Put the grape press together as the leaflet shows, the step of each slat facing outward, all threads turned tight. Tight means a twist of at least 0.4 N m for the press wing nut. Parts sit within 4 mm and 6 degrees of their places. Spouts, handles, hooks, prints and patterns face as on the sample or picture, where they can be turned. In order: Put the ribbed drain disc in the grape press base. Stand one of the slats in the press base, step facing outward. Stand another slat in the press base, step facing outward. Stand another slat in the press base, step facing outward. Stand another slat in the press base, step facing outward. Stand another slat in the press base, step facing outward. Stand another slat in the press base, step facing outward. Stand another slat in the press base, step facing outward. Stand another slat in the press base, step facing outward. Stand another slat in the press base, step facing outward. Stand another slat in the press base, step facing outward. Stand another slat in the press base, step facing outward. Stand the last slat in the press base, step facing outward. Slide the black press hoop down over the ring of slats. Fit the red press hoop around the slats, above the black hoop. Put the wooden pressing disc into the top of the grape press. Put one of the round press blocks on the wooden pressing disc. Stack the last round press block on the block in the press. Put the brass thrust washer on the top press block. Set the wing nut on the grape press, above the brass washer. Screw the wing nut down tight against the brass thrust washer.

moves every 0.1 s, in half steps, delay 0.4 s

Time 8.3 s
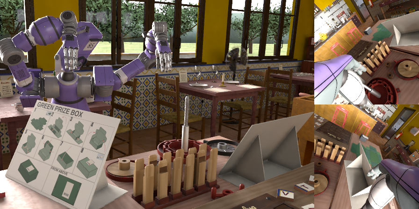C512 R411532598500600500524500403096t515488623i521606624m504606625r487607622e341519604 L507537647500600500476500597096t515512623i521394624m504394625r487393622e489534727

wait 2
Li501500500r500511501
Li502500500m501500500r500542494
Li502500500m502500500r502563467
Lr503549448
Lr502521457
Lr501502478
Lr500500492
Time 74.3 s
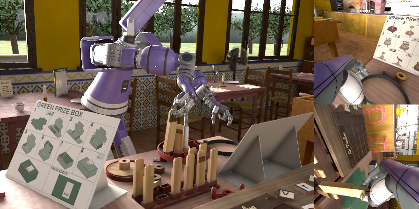C512 R518564524439570463561513422002t515537624i524553625m506554625r490536560e459517575 L596615681494582443401500511068t515495625i524412625m506412625r490459565e549541772

R542526597497486496500e539506519
R542524597497488496500e544510522
R542526597498488498500e548514527
R542526595500486498500e549516529
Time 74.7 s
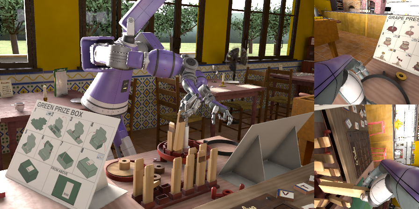C512 R527569545445571456570510429002t515537624i524553625m506554625r490536560e463520576 L596615681494582443401500511068t515495625i524412625m506412625r490459565e549541772

R542524595499486496500e549516533
R542528597497486496500e552520539
R542524595497486496500e553518545
R542526595498486498500e552520549
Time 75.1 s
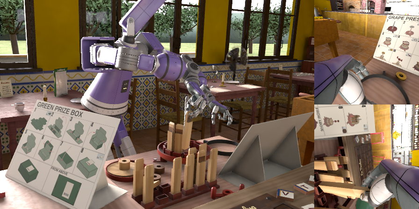C512 R537575566451571449577507436002t515537624i524553625m506554625r490536560e472522581 L596615681494582443401500511068t515495625i524412625m506412625r490459565e549541772

R542526595498486498500e550520553
R540526593497486496500e548520556
R537522586497486496500e542518555
R527524563500488498500
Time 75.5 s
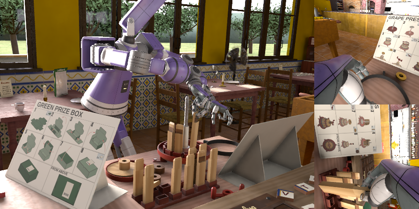C512 R547581587459571443584504445002t515537624i524553625m506554625r490536560e484526589 L596615681494582443401500511068t515495625i524412625m506412625r490459565e549541772

R515524534500492498500
R506514511
hold
R500500500
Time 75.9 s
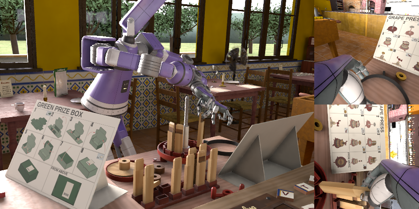C512 R556586606467570437589501454002t515537624i524553625m506554625r490536560e494530601 L596615681494582443401500511068t515495625i524412625m506412625r490459565e549541772

hold
hold
R500504500500502498500
R500506498
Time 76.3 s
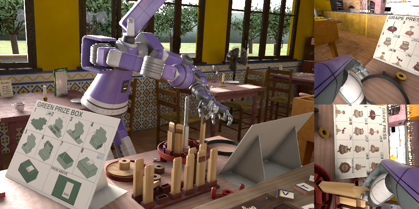C512 R558589611470571436590500457002t515537624i524553625m506554625r490536560e496532605 L596615681494582443401500511068t515495625i524412625m506412625r490459565e549541772

R500508498502502498500
R500506498502502498500
R500504500
R500502500500500498500
hold
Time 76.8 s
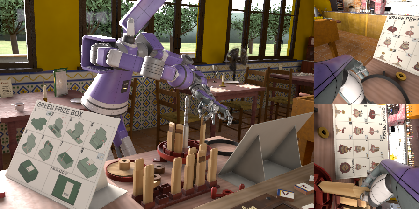C512 R558590611470571436590499456002t515537624i524553625m506554625r490536560e496533605 L596615681494582443401500511068t515495625i524412625m506412625r490459565e549541772

hold
hold
R502502500
R502508500
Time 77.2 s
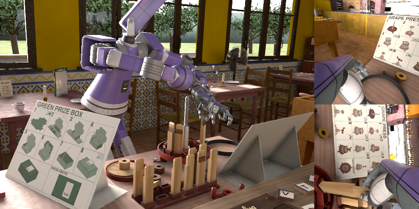C512 R558591611470572437590498456002t515537624i524553625m506554625r490536560e496534605 L596615681494582443401500511068t515495625i524412625m506412625r490459565e549541772

R500512500
R498512500
R500510500
R500506500
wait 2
